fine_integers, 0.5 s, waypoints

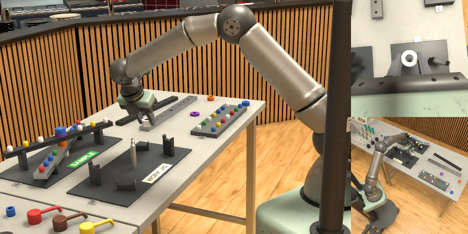R 597 216 910, 25 -47 -85, -88 -47 0, 32. Base. Camera -646 965 1422, 78 -54 -33, -58 -81 -4
59743,21633,91048,23786,-14330,6833,3235,0,0,0

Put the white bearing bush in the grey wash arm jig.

50854,32663,94563,23781,-14340,6795,2258,-23,-12,4
